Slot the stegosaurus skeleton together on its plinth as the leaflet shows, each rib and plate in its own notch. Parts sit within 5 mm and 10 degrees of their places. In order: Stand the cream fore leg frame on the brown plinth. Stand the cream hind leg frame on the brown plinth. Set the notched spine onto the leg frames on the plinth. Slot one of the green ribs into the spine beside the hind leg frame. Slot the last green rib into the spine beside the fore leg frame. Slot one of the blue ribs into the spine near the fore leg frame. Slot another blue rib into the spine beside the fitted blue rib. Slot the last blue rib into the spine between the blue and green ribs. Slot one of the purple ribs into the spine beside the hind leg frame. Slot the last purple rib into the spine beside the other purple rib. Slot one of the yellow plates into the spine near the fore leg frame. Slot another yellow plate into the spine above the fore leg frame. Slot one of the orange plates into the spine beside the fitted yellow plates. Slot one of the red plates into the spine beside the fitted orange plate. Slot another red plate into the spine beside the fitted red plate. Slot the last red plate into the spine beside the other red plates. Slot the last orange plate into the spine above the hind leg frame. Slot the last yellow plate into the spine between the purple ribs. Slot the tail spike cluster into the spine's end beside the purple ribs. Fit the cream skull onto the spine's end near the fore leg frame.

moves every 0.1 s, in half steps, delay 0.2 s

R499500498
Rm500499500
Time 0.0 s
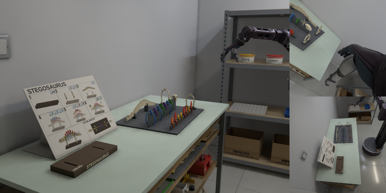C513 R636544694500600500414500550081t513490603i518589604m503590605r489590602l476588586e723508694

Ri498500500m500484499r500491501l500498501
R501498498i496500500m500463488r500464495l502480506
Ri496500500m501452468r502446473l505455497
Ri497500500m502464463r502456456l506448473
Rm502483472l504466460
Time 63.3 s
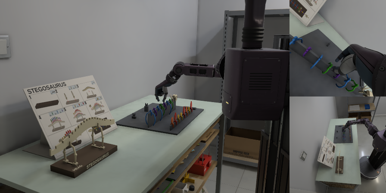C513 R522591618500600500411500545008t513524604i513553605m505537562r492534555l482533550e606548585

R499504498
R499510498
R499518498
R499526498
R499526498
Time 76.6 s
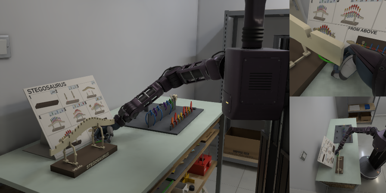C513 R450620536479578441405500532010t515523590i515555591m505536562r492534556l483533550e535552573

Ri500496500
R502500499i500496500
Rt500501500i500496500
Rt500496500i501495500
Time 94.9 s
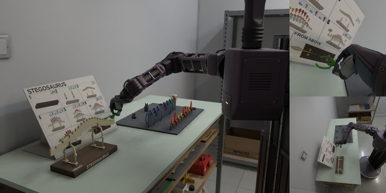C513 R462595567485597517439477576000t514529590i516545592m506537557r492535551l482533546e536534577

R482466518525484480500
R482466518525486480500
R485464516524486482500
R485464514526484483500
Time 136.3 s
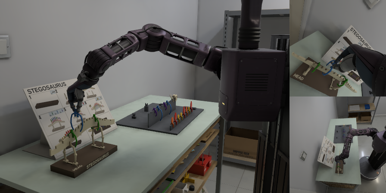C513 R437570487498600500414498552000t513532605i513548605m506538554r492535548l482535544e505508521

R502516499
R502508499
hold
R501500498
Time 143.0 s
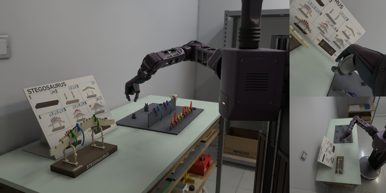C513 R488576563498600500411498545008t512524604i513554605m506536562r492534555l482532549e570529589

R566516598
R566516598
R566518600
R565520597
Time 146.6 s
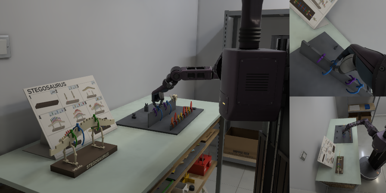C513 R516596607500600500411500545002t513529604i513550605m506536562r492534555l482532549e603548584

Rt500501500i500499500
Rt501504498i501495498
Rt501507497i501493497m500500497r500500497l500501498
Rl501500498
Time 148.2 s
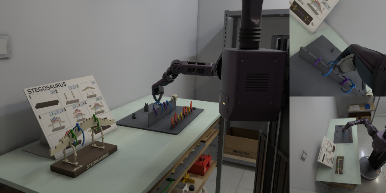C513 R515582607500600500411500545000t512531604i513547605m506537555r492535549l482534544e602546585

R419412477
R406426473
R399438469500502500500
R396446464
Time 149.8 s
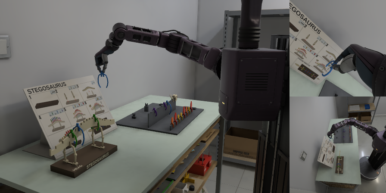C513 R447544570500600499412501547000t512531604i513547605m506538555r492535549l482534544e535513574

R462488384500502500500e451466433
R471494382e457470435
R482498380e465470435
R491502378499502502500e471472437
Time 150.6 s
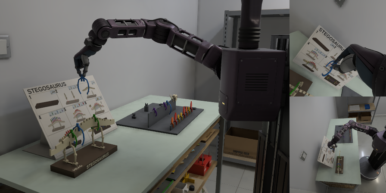C513 R435543525500600499413500550000t512531604i513547605m506538555r492535549l482534544e517500548

R522546392500502500500
R523562403
R521576425
R515582450
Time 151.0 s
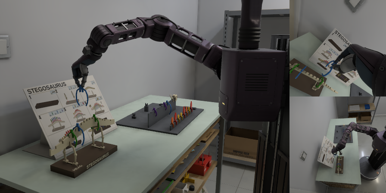C513 R439550503500600499414500550000t512531604i513547605m506538555r492535549l482534544e513497535

R510576474e482528484
R505564489
R504546495
R503530497t502507498
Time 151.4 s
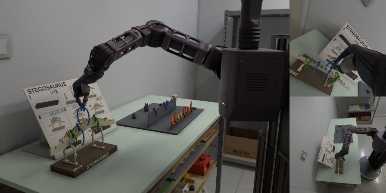C513 R441566494500600499414500550000t512531604i513547605m506538555r492535549l482534544e508502530

R501516498e494518505
R501508498
hold
R502500499
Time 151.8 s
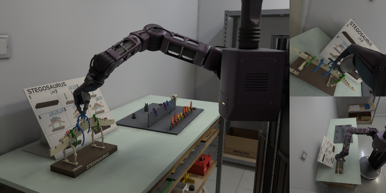C513 R441572494500600499414500550000t513531604i513547605m506538555r492535549l482534544e507507530

hold
hold
hold
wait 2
R505498497
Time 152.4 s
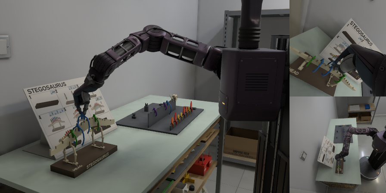C513 R441572494500600499414500550000t513531604i513547605m506538555r492535549l482534544e507507530

hold
hold
R502498499
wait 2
R502500499501498502500
R504504499506496508500
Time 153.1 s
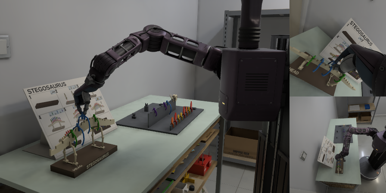C513 R441572494500600499414500550000t513531604i513547605m506538555r492535549l482534544e507507530

R505506497507496511500
R505508497
R503508497
R501508498
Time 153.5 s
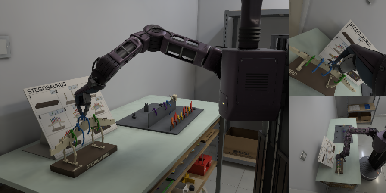C513 R442573494495600502413495548000t513531604i513547605m506538555r492535549l482534544e507507530

R501508498
R502508499
R503510497t500506498
R502508499
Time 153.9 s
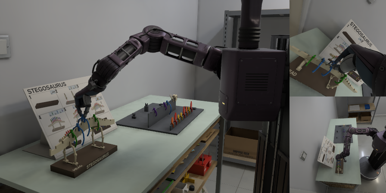C513 R441575494495600502413494548000t513531604i513547605m506538555r492535549l482534544e506508530

R502508499
R502508499
R503508497
R501506496
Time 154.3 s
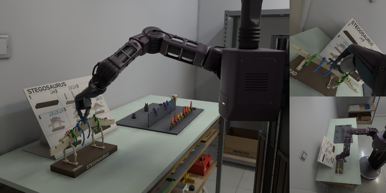C513 R442577494495600502413495548000t513531604i513547605m506538555r492535549l482534544e506509530

hold
hold
hold
Rt501503499i501496499
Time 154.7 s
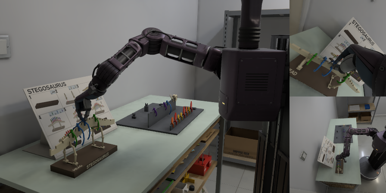C513 R441578494495600502413494548000t513531604i513547605m506538555r492535549l482534544e506510530

Rt500501500i500499500
Rt500498500i500502500
Rt500496500i499504500
Rt500495500i499505500
Rt500497500
Ri500503500m500500502r500499502l500500502
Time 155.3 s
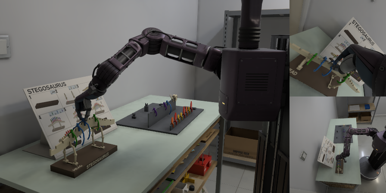C513 R441578494495600502413495548005t513527604i513551605m506538555r492535549l482534544e506510530

Rt500499500m500498504r500498503l500500503
Rr500499505l500499502
R502498499m500500502l500499502
Rm499500502r500501503l500500501
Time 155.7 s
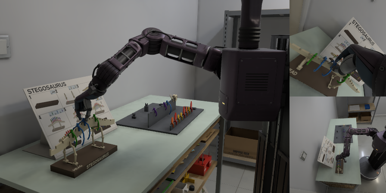C513 R441578494495600502413495548007t513525604i513553605m506536558r492534552l482534547e506510530

Rr500500502l500500501
Rm500499503l500500501
Rm500500502l500500501
R502494499m500500502l501499502
R502486499m500501501
R507472504m500501501
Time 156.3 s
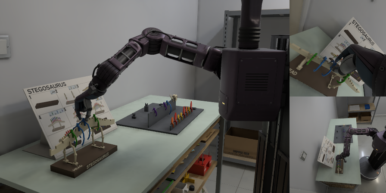C513 R441578494495600502413495548007t513525604i513554606m505536561r492534555l481534548e506509530

R516462517
R534464548500498500500e530464551
R550474576e543466578
R563484596e554474596
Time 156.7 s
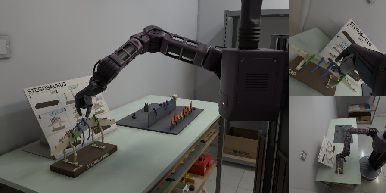C513 R442574496495600502413494548008t513525604i513554606m505536562r492534555l482533550e507507532

R567492602e560486600
R567500602501500498500e566494600
R567502602e573502597
R568504600499500496500e580522600
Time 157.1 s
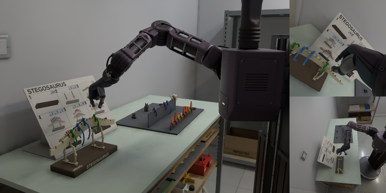C513 R453570513494600501412494548008t513525604i513554606m505537562r492534555l482533550e517502549

R567504602e589538600
R567504602e597544594
R567506602501498498500e605558588
R568508600e612568578
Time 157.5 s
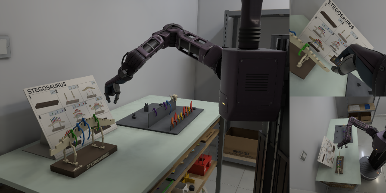C513 R468571536496600501412496547008t513525604i513554606m505537562r492534555l482533550e537507573

R567508602e616578565
R565508601501500498500e618580551
R565508601e620584539
R565510601
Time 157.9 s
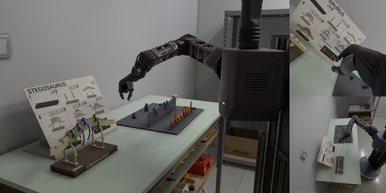C513 R481572556496600501411497546008t513525604i513554606m505537562r492534555l482533550e560522587

R565510601501500498500
R565510601
R565510601
R565512601
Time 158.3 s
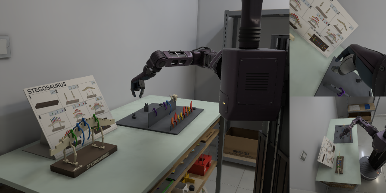C513 R493574576497600500411498546008t513525604i513554606m505537562r492534555l482533550e582537589

R565512601501498498500
R565514601
R563514601
R563516601501500496500
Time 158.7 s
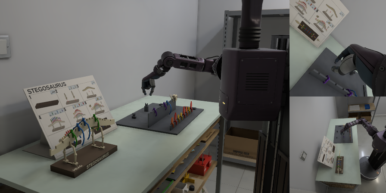C513 R506577597498600500411498545008t513525604i513554606m505537562r492534555l482533550e596545586

R563516601e529516488
R563520601e519512491
R562520598e512510493
R556524590e503506497
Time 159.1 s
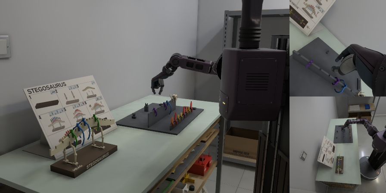C513 R519580617499600499411500545008t513525604i513554606m505537562r492534555l482533550e602548584

R548524575e496506501
R534528554502498499500
R523530534
R510526516
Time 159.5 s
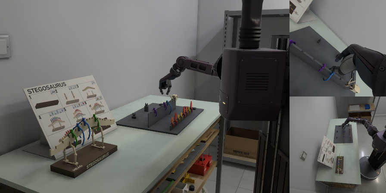C513 R530585634499600499411500545008t513525604i513554606m505537562r492534555l482533550e603550584

R503522505
R498514499
R499506498
hold
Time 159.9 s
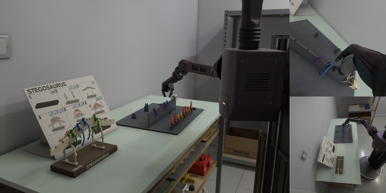C513 R532590638500600500410500544008t513525604i513554606m505537562r492534555l482533550e602550584

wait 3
R497500497
hold
R497498497
hold
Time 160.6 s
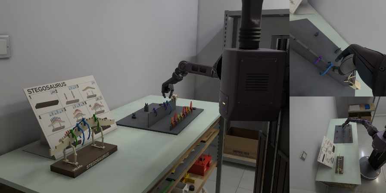C513 R532591638500600500410500544008t513525604i513554606m505537562r492534555l482533550e602550584

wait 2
R499506498
R499514498
R499524498
R499526498
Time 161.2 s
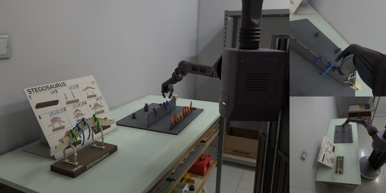C513 R532591638500600500410500544008t513525604i513554606m505537562r492534555l482533550e602550584

R499520498
R499510498
hold
R499500498
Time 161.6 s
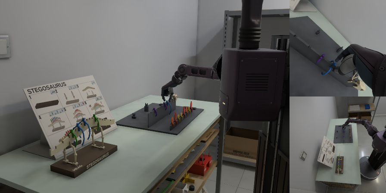C513 R532596638500600500410500544008t513525604i513554606m505537562r492534555l482533550e602551583

hold
Rt500504500i500495500
hold
Rt500504500i500494500
Rt500504500i501494500
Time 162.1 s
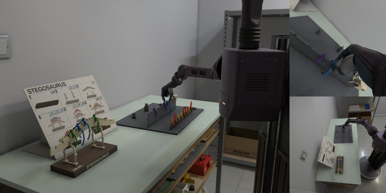C513 R532596638500600500410500544005t513526604i513552606m505537562r492534555l482533550e602551583

Rt500504500i501494500
Rt500501500i501496499
Rt501504498i501494497
Rt501507497i501491496m500500497r500500497l500500498
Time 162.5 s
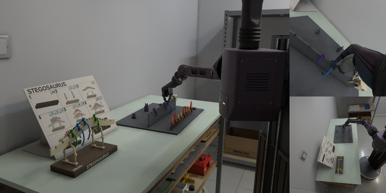C513 R532596638500600500410500544000t513529605i514547607m505537562r492534555l482533550e602551583

Rt501508497i501493497
Rt500510498i501491498
Rm500500497r500500498l501500498
Ri502490497r500500498
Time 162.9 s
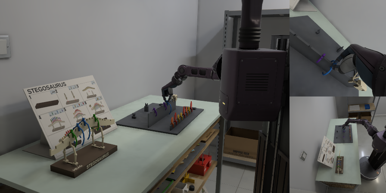C513 R532596638500600500410500544000t513530604i513546606m505537559r492534553l482533548e602551583

Rm500500497r500500498l501501498
hold
R501496498t502509497i501492497m500500498r500501498l500501498
R501488496
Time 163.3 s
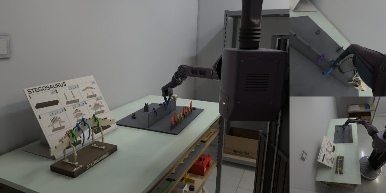C513 R531596638500600500410500544000t512529605i514545606m505537557r492534551l483533546e602551583

R501466496
R497440495e497490503
R490412493t501511497i501495498m500501499r499501499l500501499e489482507
R477396487e479476513
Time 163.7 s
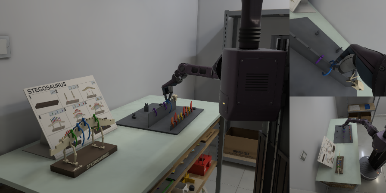C513 R532592638500600500410500544000t513527605i514543605m505537555r492534549l482534544e602550583

R459394477
R441406467e463458518
R424420456499502498500e455454518
R414434447
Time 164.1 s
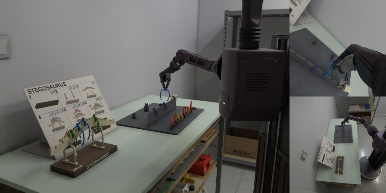C513 R525571634499600500410499544000t512527605i514543605m505538554r491535548l482535544e598544586

R407444440
R408452438t503512496
R409460435
R409464428499502502500
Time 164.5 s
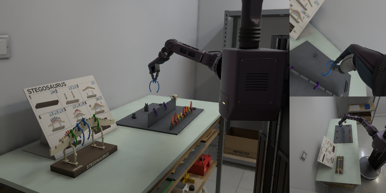C513 R507559623501600500411501545000t512527605i514543605m505538554r491535548l482535544e587536589

R410468425
R413470421
R416474418
R417474414
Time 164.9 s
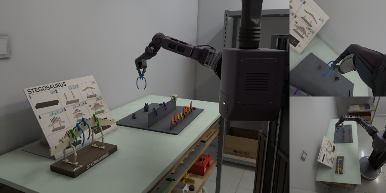C513 R492553611500600500411500546000t513528605i514543605m505538554r491535548l482535544e577531590

R420478411e427464486
R425480408500502500500e432460482
R430482406e434462478
R434484402e431464473
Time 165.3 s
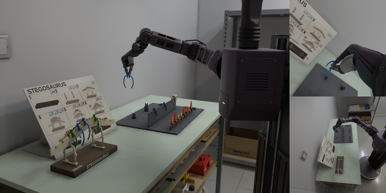C513 R474549592500600500412501547000t513528605i514543606m505538554r491535548l482535544e560522587

R437486397e433456467
R440488394e437444460
R447490394500502500500e441442455
R454492392e440448450
